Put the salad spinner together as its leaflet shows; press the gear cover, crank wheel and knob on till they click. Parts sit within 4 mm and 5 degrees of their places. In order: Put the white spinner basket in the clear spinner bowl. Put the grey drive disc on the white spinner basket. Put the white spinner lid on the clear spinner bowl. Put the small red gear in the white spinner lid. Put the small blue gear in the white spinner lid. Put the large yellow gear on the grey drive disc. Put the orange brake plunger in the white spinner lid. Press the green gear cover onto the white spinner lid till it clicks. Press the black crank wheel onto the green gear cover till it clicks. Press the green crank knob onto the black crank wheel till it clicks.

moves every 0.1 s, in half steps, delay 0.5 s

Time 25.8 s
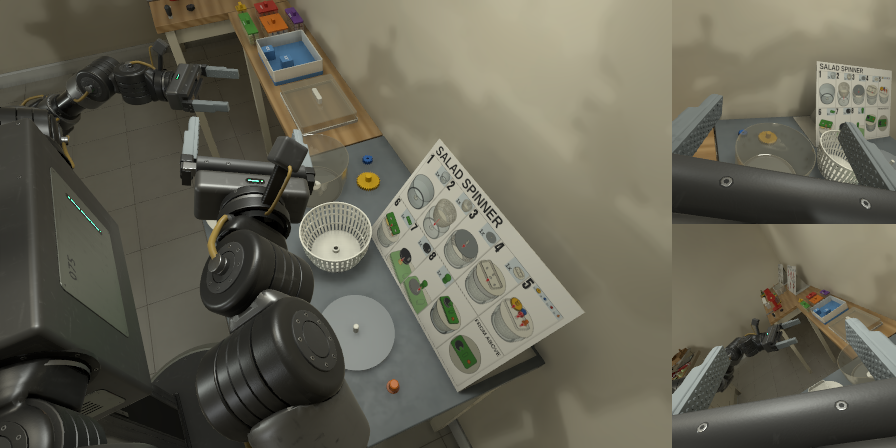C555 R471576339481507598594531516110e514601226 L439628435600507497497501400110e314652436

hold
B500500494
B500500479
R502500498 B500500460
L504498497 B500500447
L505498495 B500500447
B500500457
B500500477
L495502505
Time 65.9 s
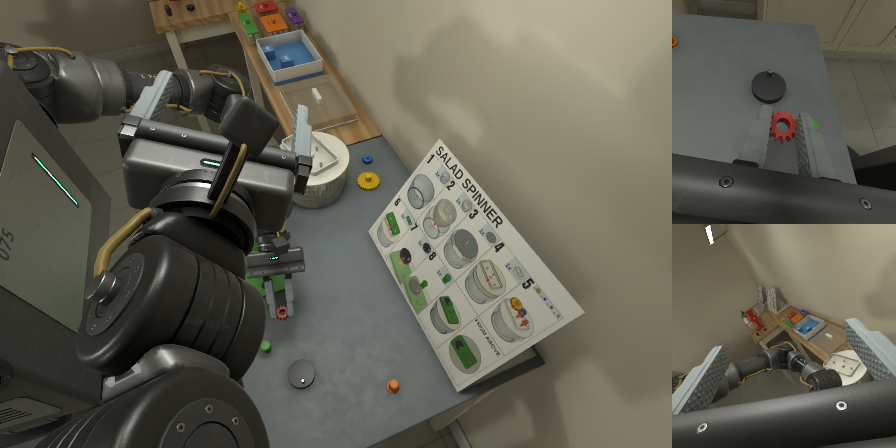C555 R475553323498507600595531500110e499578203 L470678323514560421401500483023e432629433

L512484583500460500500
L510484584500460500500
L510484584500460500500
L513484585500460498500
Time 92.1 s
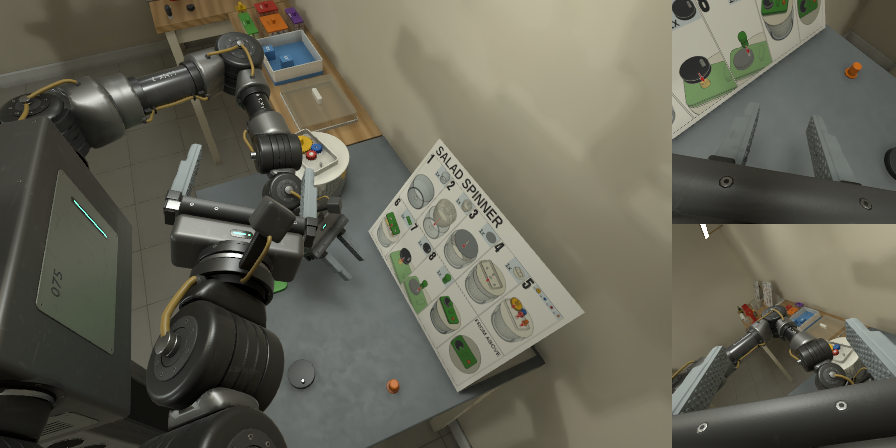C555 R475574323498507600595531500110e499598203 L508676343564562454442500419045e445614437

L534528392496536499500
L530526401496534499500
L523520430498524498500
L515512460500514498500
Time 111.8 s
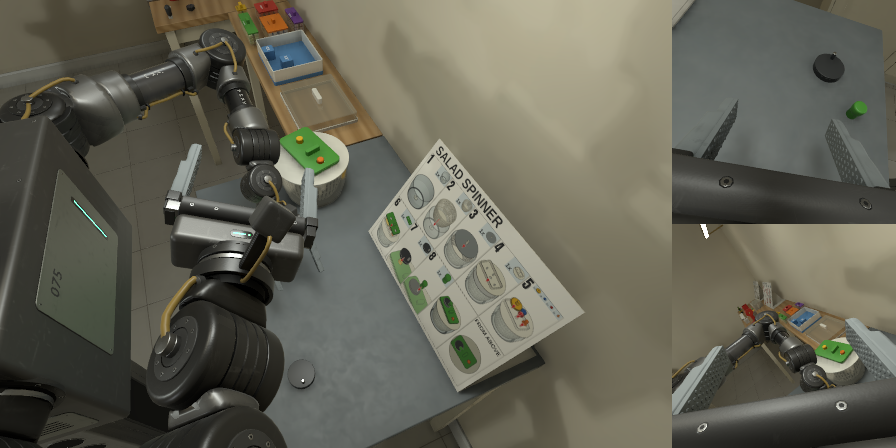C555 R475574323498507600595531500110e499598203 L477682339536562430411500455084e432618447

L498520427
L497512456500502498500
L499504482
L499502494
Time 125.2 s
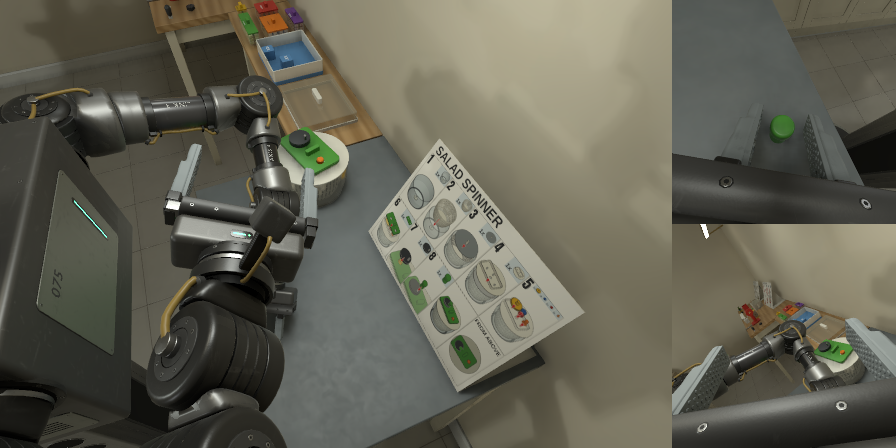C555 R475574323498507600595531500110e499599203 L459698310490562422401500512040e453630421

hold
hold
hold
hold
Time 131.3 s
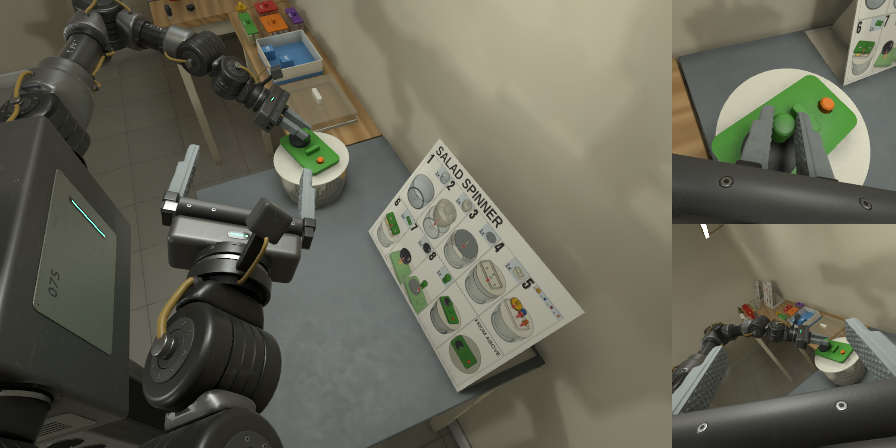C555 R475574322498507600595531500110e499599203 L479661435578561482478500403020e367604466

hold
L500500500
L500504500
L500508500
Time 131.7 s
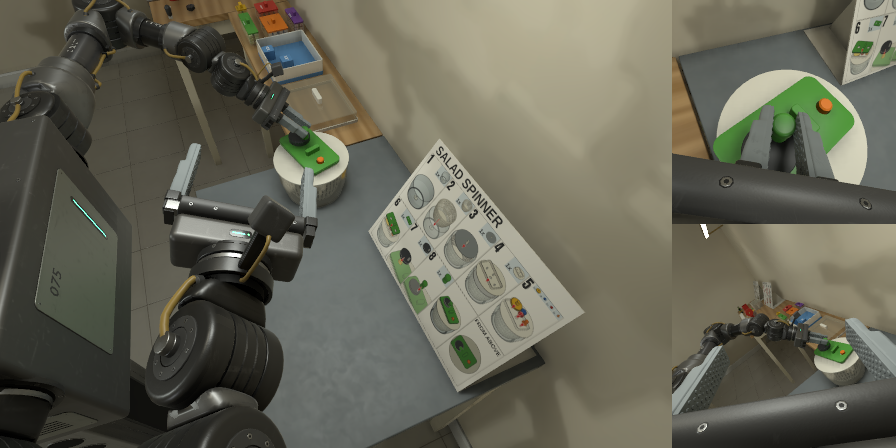C555 R475574323498507600595531500110e499598203 L478659435577562482477500403020e367604466

L500510500500500500516
hold
hold
hold
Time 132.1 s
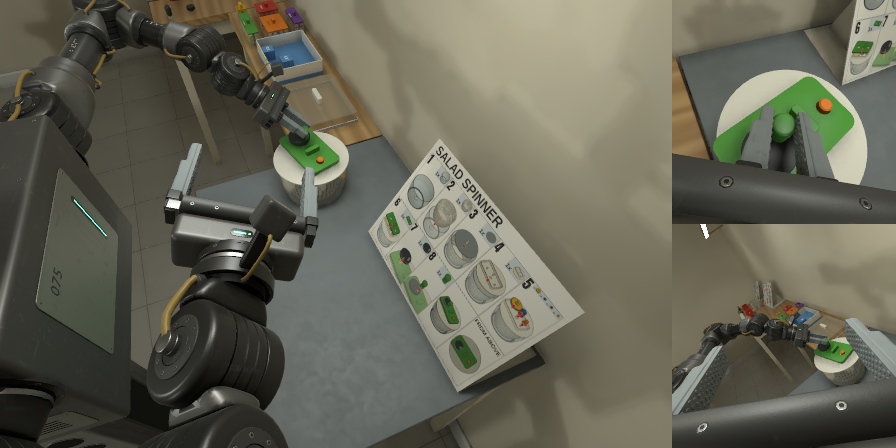C555 R475574323498507600595531500110e499598203 L479659435577562482477500403020e366604466

hold
hold
hold
hold
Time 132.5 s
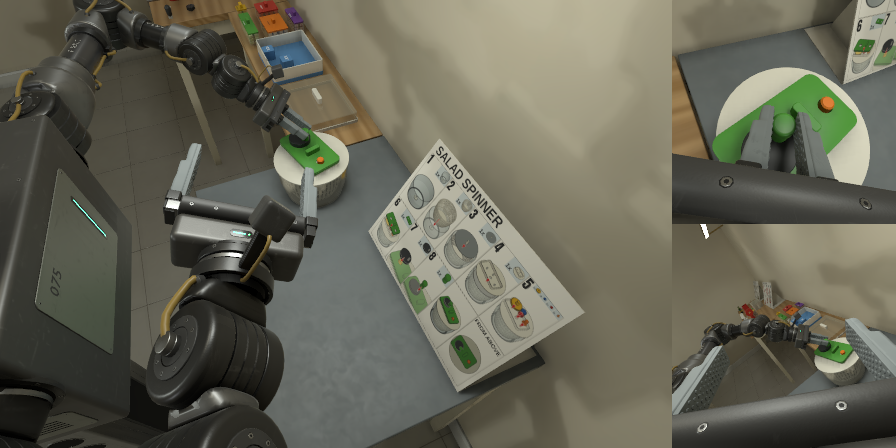C555 R475574323498507600595531500110e499598203 L479661435577561482477500403021e367604466

L498474500
L496448501500500500534
L482422503
L466416505
L459422508
L461440508
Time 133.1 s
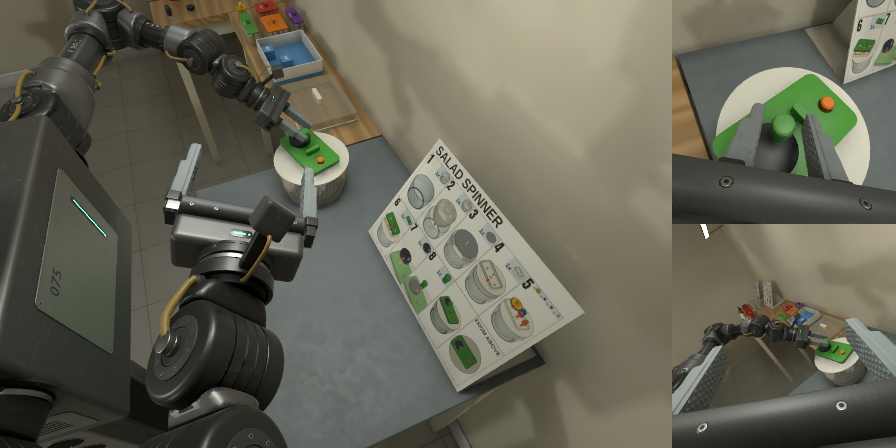C555 R475574323498507600595531500110e499598203 L479661435577561482477500403036e367604466

L475468507
hold
L500500500
hold
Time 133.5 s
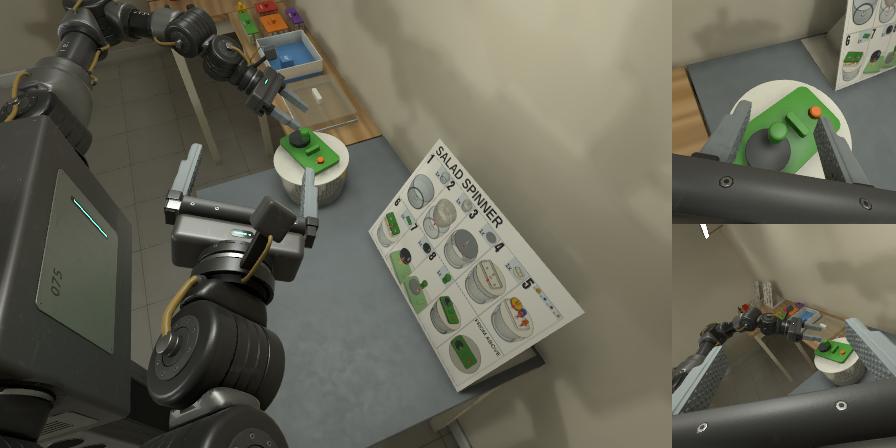C555 R475574323498507600595531500110e499598203 L475648436577561482478500403067e362602465

hold
hold
hold
hold
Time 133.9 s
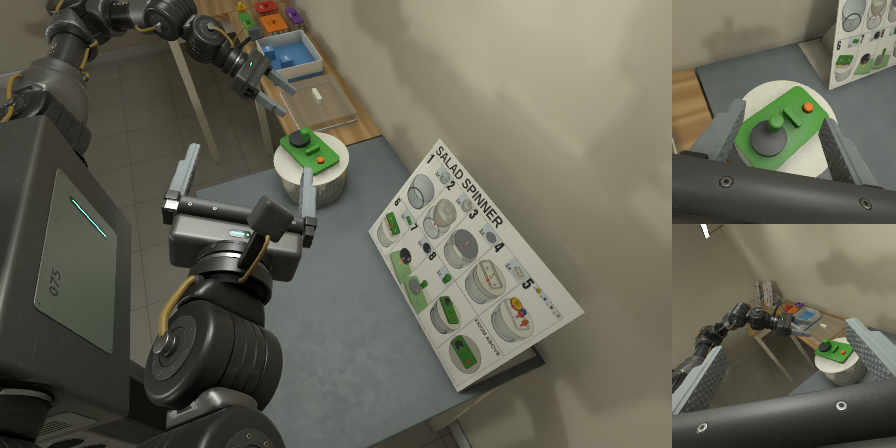C555 R475574323498507600595531500110e499598203 L470640437577561482478500403070e356602464

hold
hold
hold
hold
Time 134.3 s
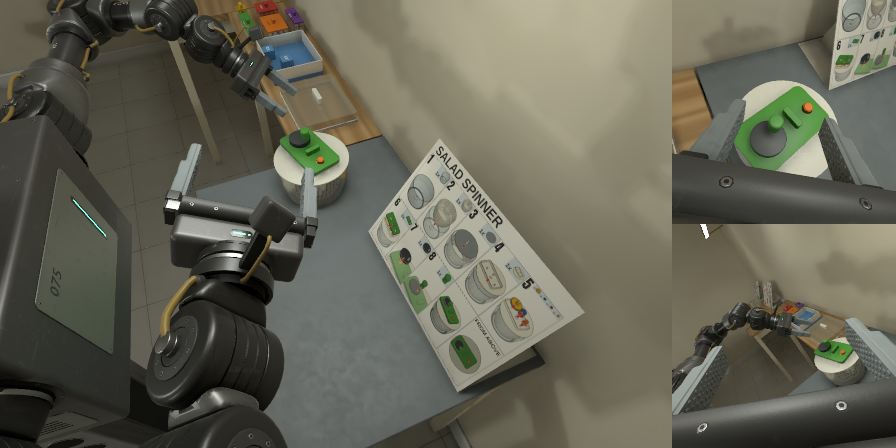C555 R475574323498507600595531500110e499598203 L470640437577561482477500403070e356602464

hold
hold
hold
hold
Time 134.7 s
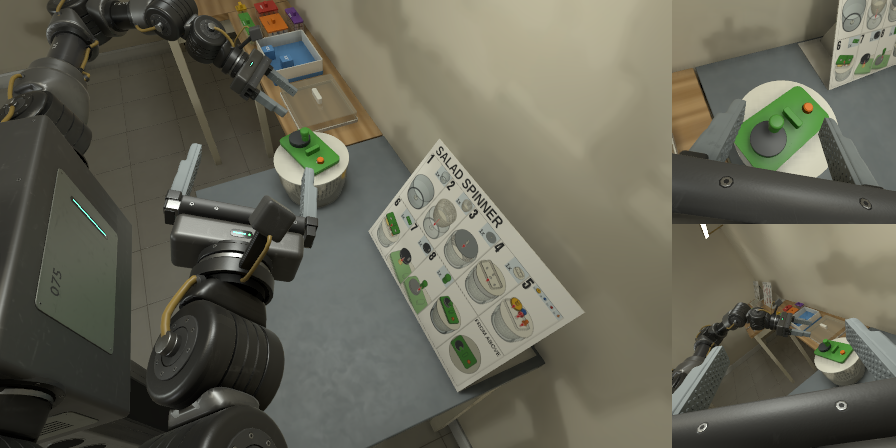C555 R475574323498507600595531500110e499598203 L470640437577561482477500403070e356602464

hold
hold
hold
hold
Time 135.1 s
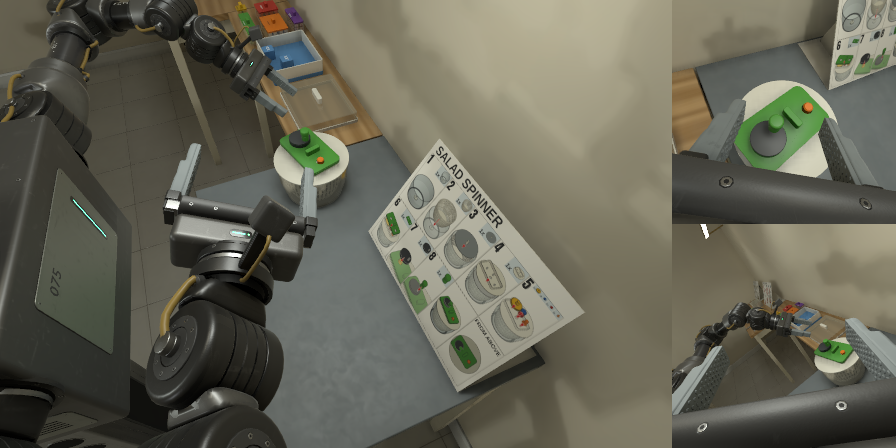C555 R475574323498507600595531500110e499598203 L470640437577561482477500403070e356602464

done
